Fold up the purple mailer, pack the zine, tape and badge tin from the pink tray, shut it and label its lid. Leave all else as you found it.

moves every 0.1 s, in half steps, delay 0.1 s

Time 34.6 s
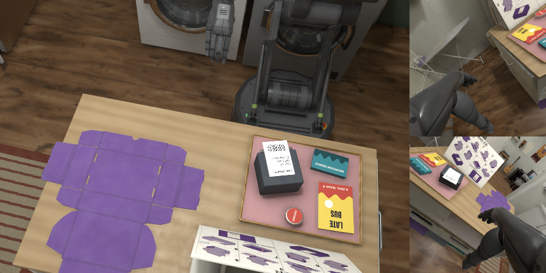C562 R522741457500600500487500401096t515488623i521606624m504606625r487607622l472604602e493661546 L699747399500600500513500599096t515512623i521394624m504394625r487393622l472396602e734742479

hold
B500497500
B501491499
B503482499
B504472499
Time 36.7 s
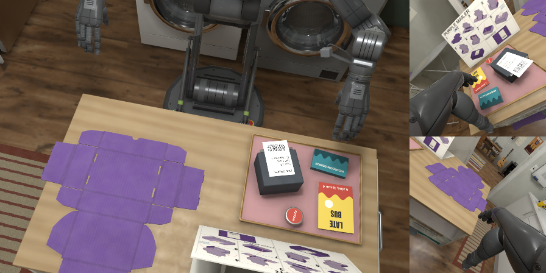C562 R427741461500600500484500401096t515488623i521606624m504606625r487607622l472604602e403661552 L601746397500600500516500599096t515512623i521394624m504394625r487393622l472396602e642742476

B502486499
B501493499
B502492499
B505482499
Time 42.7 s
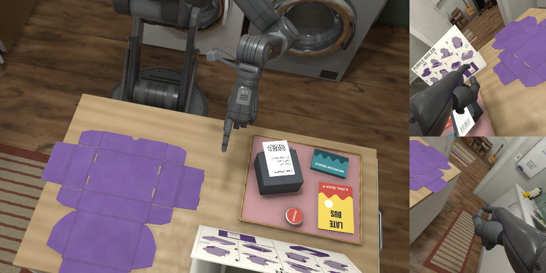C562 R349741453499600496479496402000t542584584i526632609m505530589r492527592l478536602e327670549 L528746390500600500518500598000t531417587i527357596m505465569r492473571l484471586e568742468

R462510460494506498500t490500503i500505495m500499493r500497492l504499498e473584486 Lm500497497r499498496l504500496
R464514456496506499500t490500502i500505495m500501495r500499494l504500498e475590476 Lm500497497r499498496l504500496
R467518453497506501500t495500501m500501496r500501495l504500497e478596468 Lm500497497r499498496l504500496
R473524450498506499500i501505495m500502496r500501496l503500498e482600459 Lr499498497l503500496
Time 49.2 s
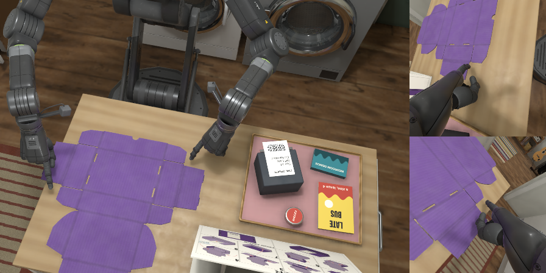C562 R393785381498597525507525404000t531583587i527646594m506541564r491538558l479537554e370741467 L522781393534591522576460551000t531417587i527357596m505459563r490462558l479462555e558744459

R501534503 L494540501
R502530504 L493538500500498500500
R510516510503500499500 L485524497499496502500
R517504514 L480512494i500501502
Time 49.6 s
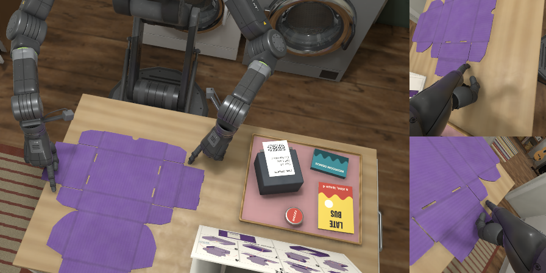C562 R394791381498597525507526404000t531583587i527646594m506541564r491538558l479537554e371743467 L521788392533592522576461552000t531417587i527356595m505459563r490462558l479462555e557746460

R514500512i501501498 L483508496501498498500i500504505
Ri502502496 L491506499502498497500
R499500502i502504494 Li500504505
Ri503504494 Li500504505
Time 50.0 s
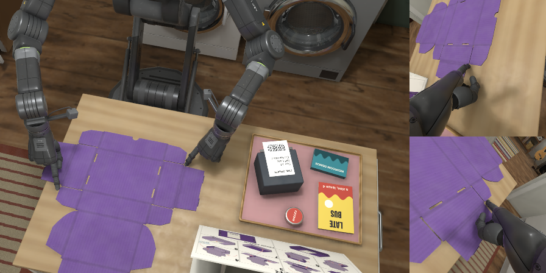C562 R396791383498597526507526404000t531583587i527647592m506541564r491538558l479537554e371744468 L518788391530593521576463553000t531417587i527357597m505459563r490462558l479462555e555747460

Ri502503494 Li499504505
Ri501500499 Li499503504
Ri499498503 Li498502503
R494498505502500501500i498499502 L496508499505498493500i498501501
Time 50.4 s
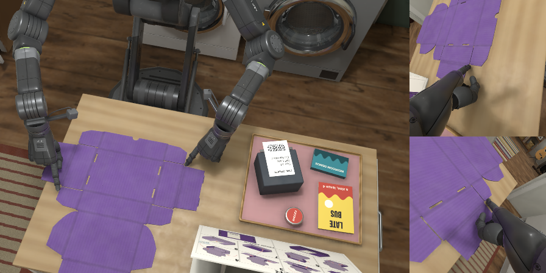C562 R396791383498596527507527404000t531583587i529649590m506541564r491538558l479537554e371744468 L518788391530593521576464554000t531417587i527357598m505459563r490462558l479462555e555747460

R484498513504498501500i497500499 L488510492505496493500i498496495
R471498521 L480510486503494495500
R466496525504498501500i498501498 L475510483503492495500i498496494
R462496530504496501500i500503495 L470506480501490496500i500496494
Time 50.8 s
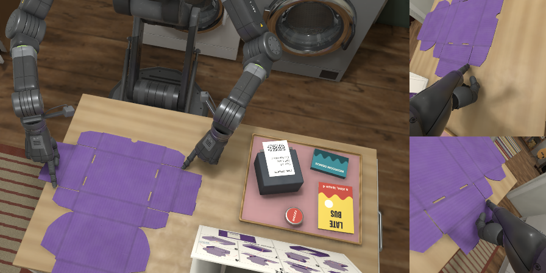C562 R392791386497596528508528404000t531583587i526648592m506541564r491538558l479537554e369744469 L516789389528593522575464555000t531417587i526353593m505459563r490462558l479462555e553748458

R460496533504496501500i502504494 L466506479499490497500i501496494
R456498536503496499500i504503494 L461506476499490497500i503497494
R456496536503494499500i505502496 L455504474500490500500i504499498
R465494541504494501500i502498502 L461500476500490500500i505502502
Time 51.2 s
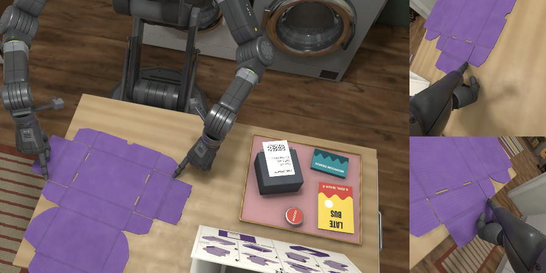C562 R384791392496595530511530405000t531583587i528650587m506541564r491538558l479537554e362746474 L509790383527594523571465561000t531417587i527349587m505459563r490462558l479462555e547748455

R479496549504492501500i501498503 L475502480498490499500i504502503
R493496556507490500500i499498504 L488502482498492499500i502502503
R500496563507490500500i498499501e469504535 L494504484501494498500i498501502
R505494564509488501500i498499502 L492504483501494498500i494502503
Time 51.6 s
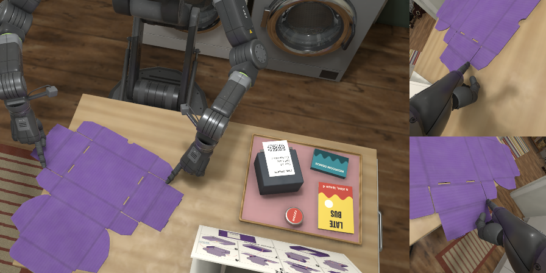C562 R380790402494594532516533407000t531583587i528648591m506541564r491538558l479537554e356748481 L504790379523594523568467566000t531417587i531351590m505459563r490462558l479462555e542748451

R505496564509488501500i498495506 L487504484499494497500i490503504
R505496564509488501500i499492510 L484504484499494497500i489504505
R504494566507488500500i501490511 L480504486501494498500i490508509
R505492567506488502500 L476506489501494498500i496510511
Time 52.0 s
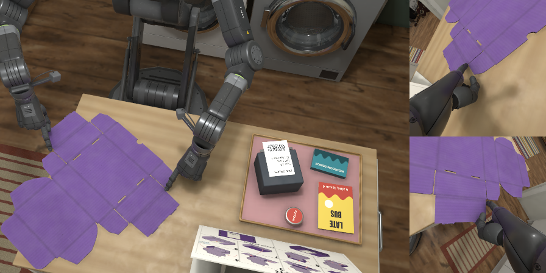C562 R381789415490593536523538410000t531583587i525642598m506541564r491538558l479537554e350748489 L501790375522595523566468568000t531417587i522352591m505459563r490462558l479462555e539747449

R505492567508488503500i502500499 L471506490501492498500i503510512
R505492567508488503500i502506494 L467508492i510511511
R505494567509488501500i501506494 L461512493503494495500i510510510
R505494564507488500500 L455512498505496496500i510509508
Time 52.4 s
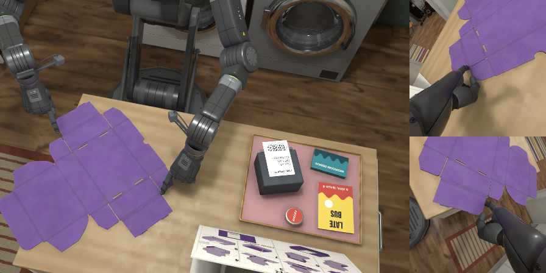C562 R382787429485591539530542414000t531583587i527643597m506541564r491538558l479537554e345749496 L495789372519596522563471572000t531417587i522358598m505459563r490462558l479462555e535747447

R506494565507488500500i499500499 L450514502506498495500i510505505
R505494564508488503500i499499500 L446514504506498495500i510504504
R506494562508488503500i500499501 L441516508i509503503
R506494562508488503500 L440514510i505500500
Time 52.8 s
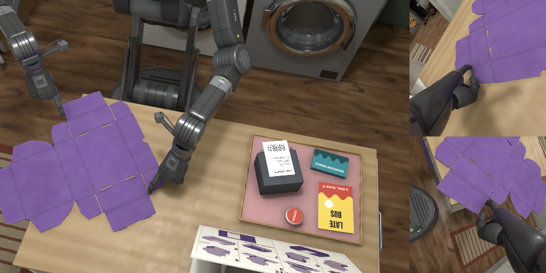C562 R382786442481589542536546419000t531583587i526643596m506541564r491538558l479537554e340748504 L486790371517596521561473575000t531417587i530359600m505459563r490462558l479462555e529747446

R507494561506488502500 L438512513i500498498
R506496562506490502500 L439508514i492498498
R510496563504492501500 L439508519i489500500
R512496564 L439504519i489502502
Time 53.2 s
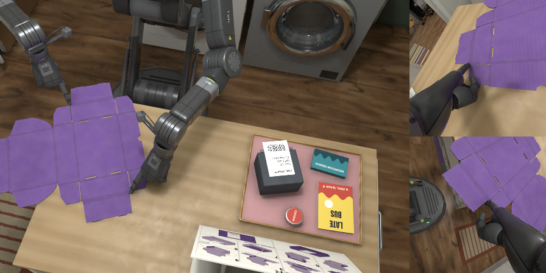C562 R383786455476587543542550424000t531583587i527643597m506541564r491538558l479537554e337747510 L473791373518596522561472574000t531417587i527354593m505459563r490462558l479462555e522748444

R511498561 L440504520i493505505
R513498560 L441504523505502496500i501508509
R513498555 L443504524505504496500i510510512
R522498539 L451506515505502496500i510510511
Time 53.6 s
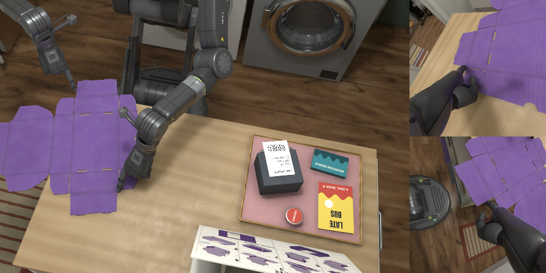C562 R386785468476587543543550424000t531583587i527643597m506541564r491538558l479537554e333745518 L461790376518596522561471574000t531417587i517355594m505459563r490462558l479462555e515748444

R535500512 L467508495502496497500i510510510
R544500492 L480512479502492497500i509510509
R546498483 L483516476504492498500i510505505
R540498484 L485518480505494496500i507504505
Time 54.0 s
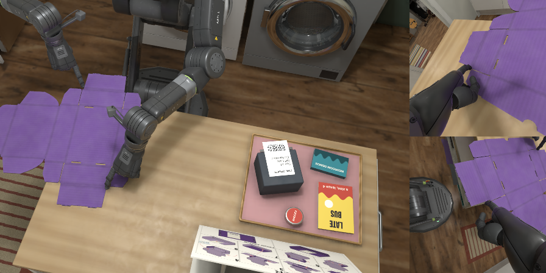C562 R392785470476587543542550424000t531583587i527643597m506541564r491538558l479537554e335747517 L454790374516597521559474577000t531417587i530361601m505459563r490462558l479462555e509747443

R537500484 L484518484505494496500i501502503
R527500489 L490514490503496495500i493499500
L495512497i490497497
R504498498 Li490495494
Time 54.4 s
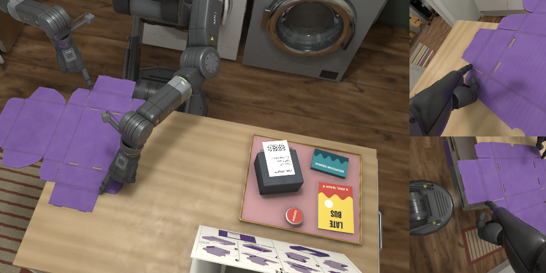C562 R399785468476587544542550425000t531583587i527643597m506541564r491538558l479537554e341752511 L451791371514597520557476579000t531417587i532357598m505459563r490462558l479462555e505745442

Li490496494
Li490496494
Li493496494
Li501496494
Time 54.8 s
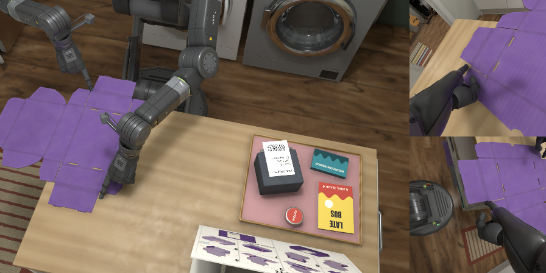C562 R399785468476587544543550425000t531583587i527643597m506541564r491538558l479537554e341752511 L450792371515597521557474578000t531417587i520352590m505459563r490462558l479462555e504744442

R504500501 Li510498496
Li511500500
R504498501 L502498501i511503504
Li510504505
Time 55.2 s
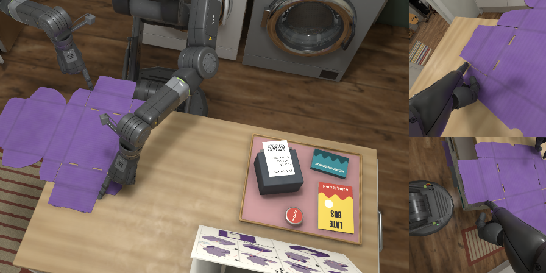C562 R399786467476587544543550425000t531583587i527643597m506541564r491538558l479537554e341752510 L451792371516596522556473578000t531417587i528350587m505459563r490462558l479462555e503744441

Li507505507
Li501505507
Li493506508
Li488506509 B499500500
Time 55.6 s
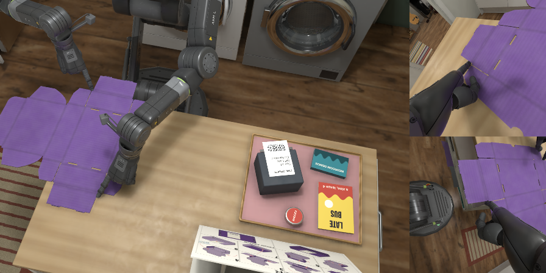C562 R399785467476587544543550425000t531583587i527643597m506541564r491538558l479537554e341752510 L451792371515596522556473579000t531417587i534352591m505459563r490462558l479462555e503744441

Li488507509 B491500500
Li488509510 B476500499
R503498507499500502500 Li490505505 B460500499
Li498500500 B449500498
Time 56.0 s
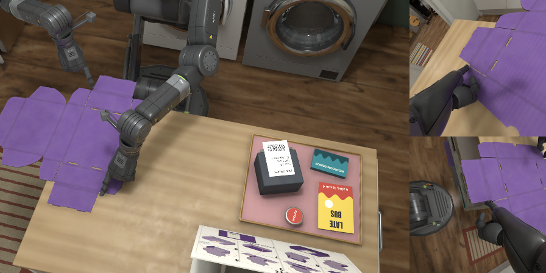C562 R400786472476586544542550425000t531583587i527643597m506541564r491538558l479537554e342752514 L451791375515597521557475578000t531417587i519355595m505459563r490462558l479462555e504744445

Li510496495 B446500498
B452501498
R501500491 Li511497495 B465500499
Li511497495 B483500499
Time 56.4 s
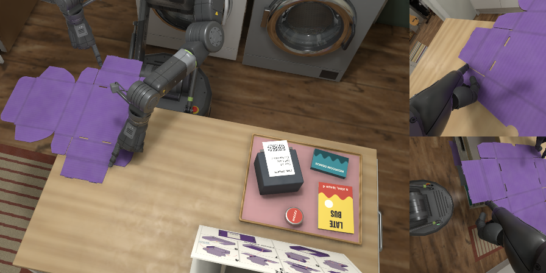C562 R404785496476587543542550424000t531583587i527643597m506541564r491538558l479537554e346753536 L455791399516596521556474578000t531417587i525353592m505459563r490462558l479462555e508744466

Li511497494
Li506497494
Li498499498
Li489502504
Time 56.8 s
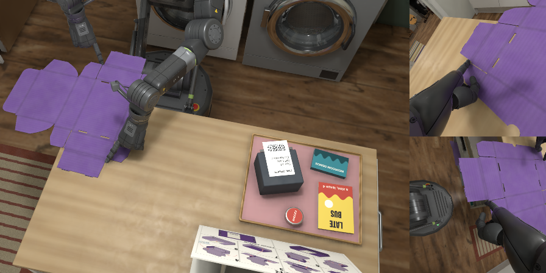C562 R404786496476586544542550424000t531583587i527643597m506541564r491538558l479537554e347753539 L455793399516596522557473578000t531417587i537349586m505459563r490462558l479462555e508743469

Li488503506
Li489504506
Li489503504
Li493503503
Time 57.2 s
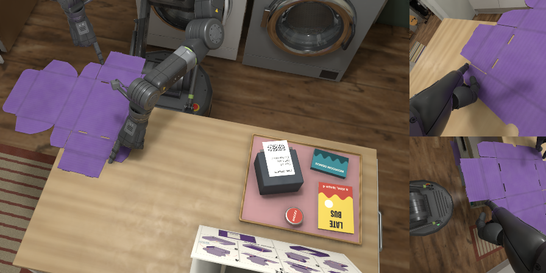C562 R404786497476587544542550424000t531583587i527643597m506541564r491538558l479537554e347753540 L455792400516596522557473578000t531417587i524352591m505459563r490462558l479462555e508744469

Li498500500
Li507501502
L502500501500500500500i510505506
R502500501e501494506 Li510505506e496494502
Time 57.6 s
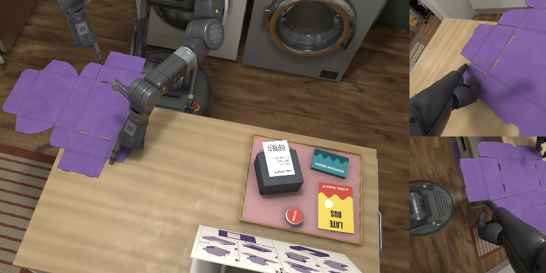C562 R405786497476587544542550424000t531583587i527643597m506541564r491538558l479537554e347753540 L455792399516596521557473578000t531417587i523351590m505459563r490462558l479462555e508744470

Re502486508 Li510506506e495484504
Re503476514 Li507509509e491472506
Re503472517 Li502511511e488466507
Re503468517 Li496509510e487462508
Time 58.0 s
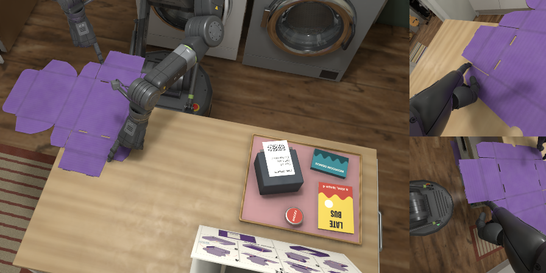C562 R404786496476586544542550424000t531583587i527643597m506541564r491538558l479537554e347750541 L455791399515597521557475578000t531417587i533357596m505459563r490462558l479462555e508741470

Re504468515 Li490506507e485462507
Re504470515 Li489505505e485464507
Re504474512 L508506503i489503504e487468505
R503498499e502480508 L508506503i490502502e488474504
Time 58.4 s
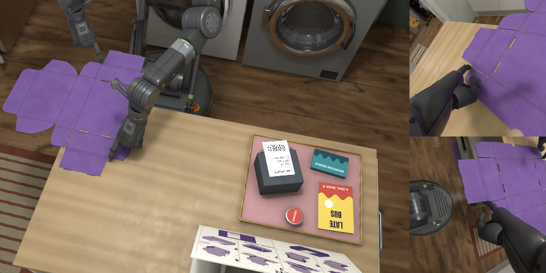C562 R404786497476586544542550424000t531583587i527643597m506541564r491538558l479537554e348744544 L454791399514597520558475578000t531417587i525359599m505459563r490462558l479462555e505734472

R503496499e501488506 Li494501501e492482502
Li500500499
R502498501 Li507499499
Li511499498
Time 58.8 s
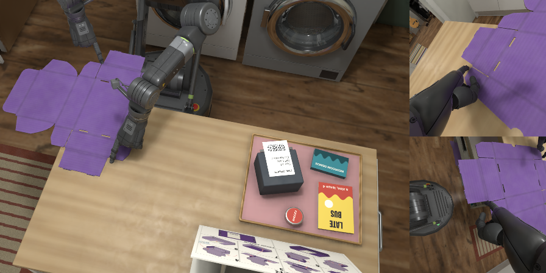C562 R404786497476587544542550424000t531583587i527643597m506541564r491538558l479537554e348741545 L454791399515597520558475578000t531417587i521357597m505459563r490462558l479462555e504730472

Li511500499
Li511503502
L502498504i506505505
R503504507495506489500 L502480511501508498500i500506507
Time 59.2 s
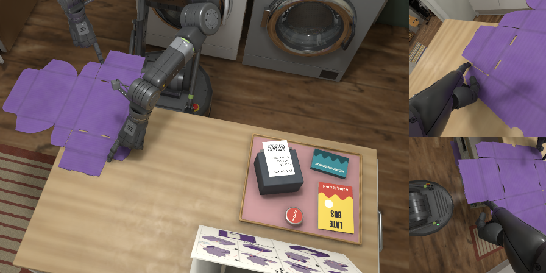C562 R405786497476587544542550424000t531583587i527643597m506541564r491538558l479537554e348741545 L455792399515597521557474578000t531417587i534355594m505459563r490462558l479462555e504730472

R504512512491512477500 L501460520502516501500i492503506
R503516517487516469500i500501499 L501458530499526504500i489503505
R504518519487516467500 L500472536499532504500i491499500
R505520518487516467500 L500488539499536504500i498498498
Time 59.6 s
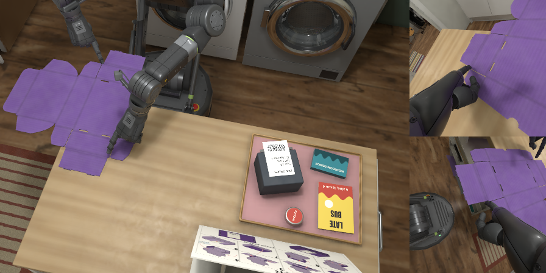C562 R406789498493592540542538418000t531583587i527643597m506541564r491538558l479537554e345739554 L454786403516597518567476570000t531417587i525359600m505459563r490462558l479462555e508732473

R506520516488516468500 L498494538498536506500i502498497
R504520515488516468500 L500498536498536506500i503497496
R504520515487516467500 L501500537498536506500i502497495
R504520515487516467500 L501500537499536504500
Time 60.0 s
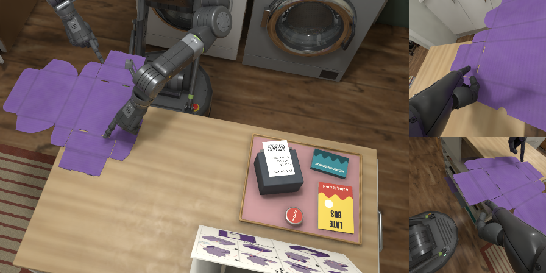C562 R407793501519593531540522411000t531583587i527644597m506541564r491538558l479537554e340734567 L454785410517598513583479551000t531417587i526358599m505459563r490462558l479462555e514736475

R504522515487518467500 L500500539499536504500i501496495
R505522513487516467500 L501500537498536506500i501496495
R505522513488516468500 L501502537498536506500
R507520512488516468500 L501502534498534506500i501500500
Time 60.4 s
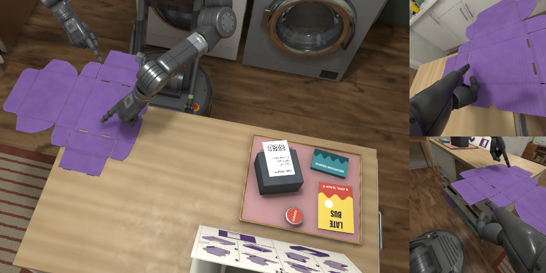C562 R409798504543588520533505406000t531583587i527644597m506541564r491538558l479537554e338728577 L453785418516598507594483528000t531417587i527354594m505459563r490462558l479462555e518739478

R507520512489514470500 L500504532499532504500i500501501
R504522508489514473500e517514528 L500512532499530504500
R504524505489516473500e546544556 L500524529499528504500i500501501
R507522507489516470500e576566576 L502532526499522504500i500502502
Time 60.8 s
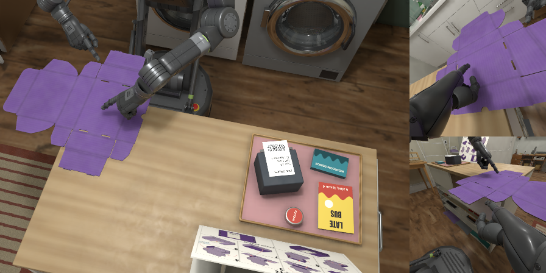C562 R410802505562578508523492403000t531583587i527644597m506541564r491538558l479537554e339727581 L453787424514599502599486507000t531417587i527355595m505459563r490462558l479462555e520741480

R507522507487516467500e595572577 L503532514499512502500
R507522507487516467500 L502526504500504500500
R507524505487516467500 L500522500
R506524502488516468500 L500524500
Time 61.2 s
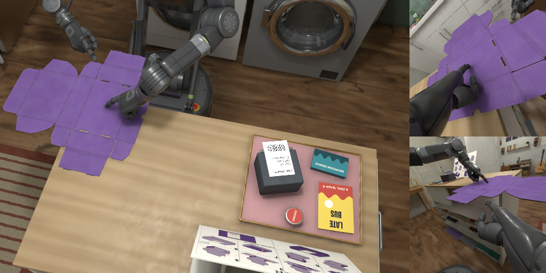C562 R412806506578562494508480402000t531583587i527644597m506541564r491538558l479537554e356741595 L453793427513599501599487499000t531417587i527356596m505459563r490462558l479462555e520743481

R508524498488516468500 L502526501
R508526496488516468500 L503530502i499504505
R507526493488516468500 L502534501i498506508
R507526490488516468500 L502534501i499506508
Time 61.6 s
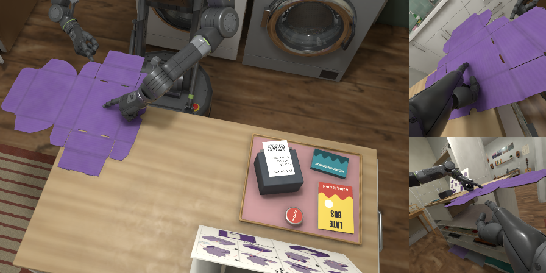C562 R413811506589542480491472404000t531583587i527644597m506541564r491538558l479537554e374751598 L453796427509600500600491499000t531417587i527351590m505459563r490462558l479462555e520744482

R506524485488516468500 L502530501i499509511
R505524479488516468500 Lt500500498m501501501
R504524473488516468500e561538440 Lt500503500
R505520465488516468500e554536428 Lt500505502i500510512m501500502
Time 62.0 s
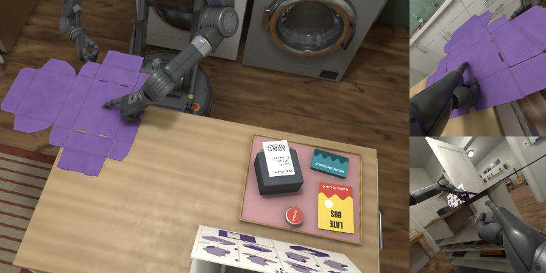C562 R415815503592518466473467409000t531583587i527644597m506541564r491538558l479537554e387760591 L452797427507600500600493498000t531417586i527351588m506460563r490462558l479462555e520744483

R507516451488516468500 Lt499506504m500499503
R504510435489516470500 Lt499506503m500498503
R498500414489514473500 Lt499504501i500509511m499498502
R493488401493510478500
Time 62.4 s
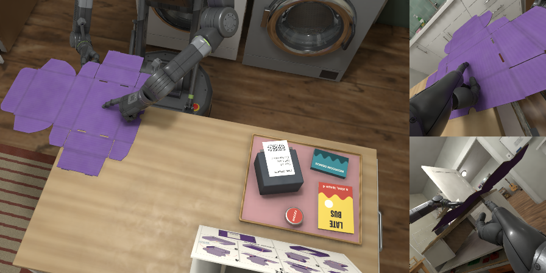C562 R415817491589494455455468417000t531583587i527644597m506541564r491538558l479537554e396766573 L452797426506600500600494499000t531421585i528351590m506460565r490462558l479462555e519744483

R489476396496506485500
R484466397 Lt501493498i498506508m500501498l499500500
R481458397499502497500 Lt501490494i497505507m501501497
R483462415 Lt501488491m501502496
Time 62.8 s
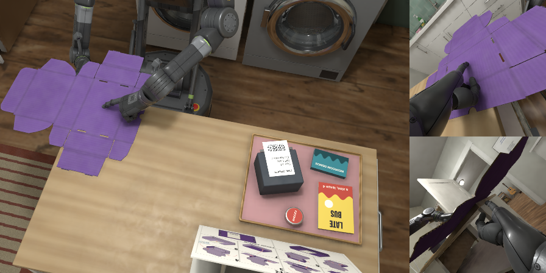C562 R413811471586484452450469419000t531583587i527644597m506541564r491538558l479537554e398767554 L452797426506600500600494499000t531418584i528351589m505459565r490462558l478463555e520744483

R491476450 Lt500497501i497505507
Lt500503506
Lt500506508i497506509m499499501
Lt500504505i497507510m499498503
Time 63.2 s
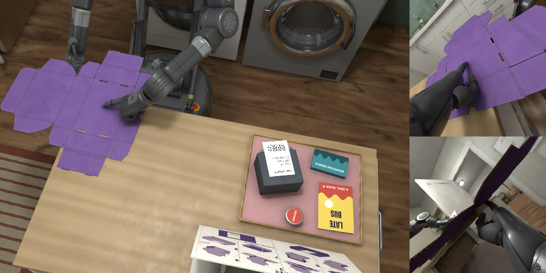C562 R412806462586484452449469419000t531583587i527644597m506541564r491538558l479537554e397766550 L452797426506600500600494498000t531414584i527350588m506461562r490462558l478463555e520744483

Li497509512m499497505
Lt499503500i498509512
Lt499506503m499498505
R495502497 Lt499508505i498509512m500498505
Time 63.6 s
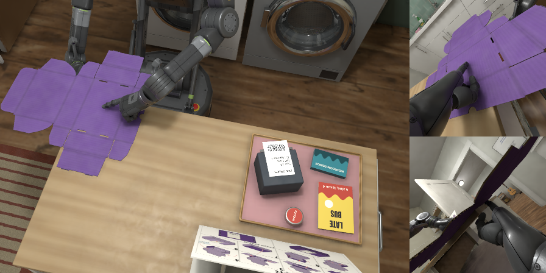C562 R412806462586484452449469420000t531583587i527644597m506541564r491538558l479537554e397766550 L453797426507600500600493498000t531417586i527350588m505460563r490462558l478463555e520744483

Lt499508505m500498505
R496502495 Lt500506503i498509512m501499504
Lt500503500i498509512m501500501
hold
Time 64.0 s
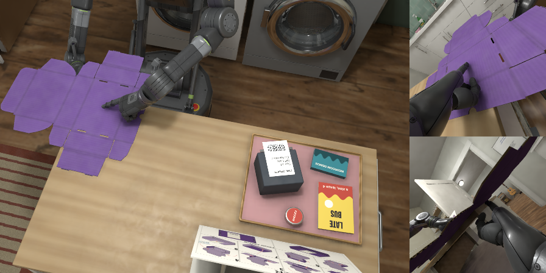C562 R411807462586484452449469420000t531583587i527644597m506541564r491538558l479537554e397766549 L452797426507600500600493498002t530422586i527351589m505459567r490462558l478463555e520744483

hold
Lt501492497i501503504m500501495
Re511502498 Lt502488493m500501494
Lt502488493i502503504m499500494
R498494496502500501500e516502509 Lt500498501i501503504m499501494
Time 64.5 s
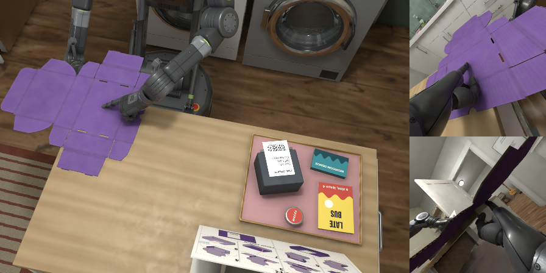C562 R411807462586484452449469420000t531583587i527644597m506541564r491538558l479537554e398766549 L452797426506600500600494498000t531416583i527351589m506459564r490462558l478463555e520744483

R492482494504500505500 Lt499504507i501503504m499501497
R493484495 Li500503505m500502501
Li499504506m501501506
Lt500504502i498505507m502500507
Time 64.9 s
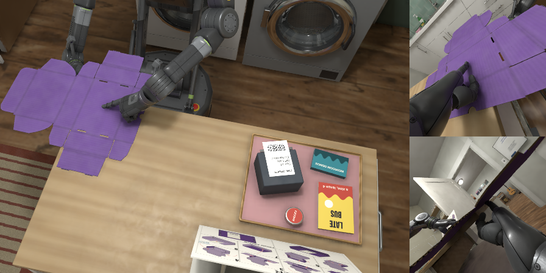C562 R410804461586487451450469419000t531583587i527644597m506541564r491538558l479537554e400767553 L452797426506600500600494499000t531415585i529350588m505461560r490462558l478463555e520744483

Lt500507504i497509512m502499507
L499502497500500500500t500509506i496509512m501498506
L499502497t500509506m500496505
Lt500507504i497510512m498495502
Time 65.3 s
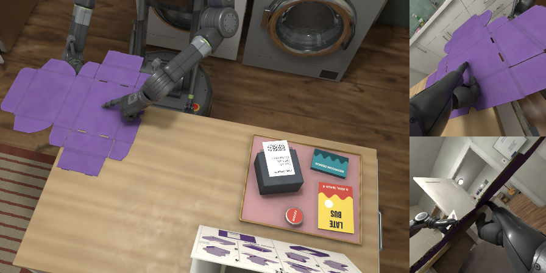C562 R410805461586487451450470419000t531583587i527644597m506541564r491538558l479537554e400767553 L452797426505600500600495498000t531420586i527351590m507461566r490462558l478463555e520745483

Lt500502499i498510511m499498498
Lt500496493i499510511m499501497
R501496498502500504500 L506512499501498491500t500490486i499510511m500502497
R501486496508498510500 L507520500499498487500t500492494i500511511
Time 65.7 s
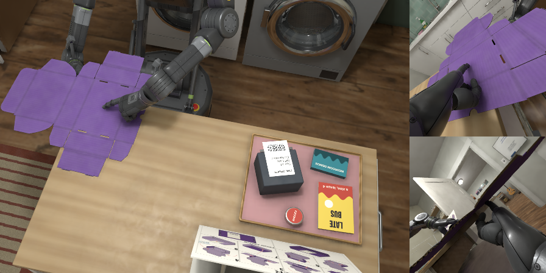C562 R410805461586487451450470419000t531583587i527644597m506541564r491538558l479537554e400767553 L452796426504600500600496498002t531424587i526354594m505458566r490462558l478463555e520745483

R499478494510498517500 L509526501500498483500t500497502m500501499
R498482496 L511528502500498483500t500500506i499510511
R500504500498500496500i502499501 L498498499500500500500t500501506i498509511
Ri505499501 Li498509511
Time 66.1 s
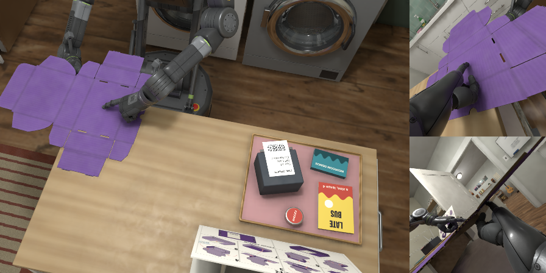C562 R410802461587496452453470417000t531583587i524644596m506541564r491538558l479537554e400767560 L452797426506600500600494499000t531417583i528352590m505460564r490462558l478463555e520744483

Ri507499501 L499500497499500497500i498510511
Ri506500500 Lt500500501i498509509
Ri505501499 Li497508509
Ri503501498 Li496507508
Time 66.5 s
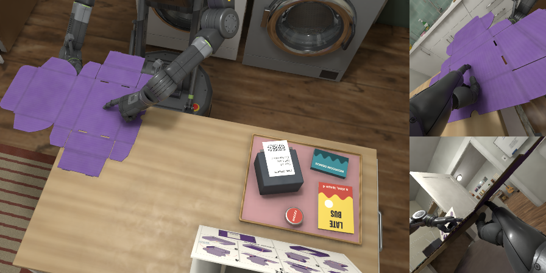C562 R410803460587492452452471418000t531583587i529643598m506541564r491538558l479537554e400767557 L451796425502600500600498498000t531417587i527358598m505460564r490462558l478463555e520745483

R500494500502500504500i500502497 L504510501501500491500i496506506
R499484494505500513500i498504494 L506518502500498486500i497502502
R501476491510498524500i497502496 L509526504498498482500i498499498
R501470488513496531500i498501499 L511532505500498478500i500499499
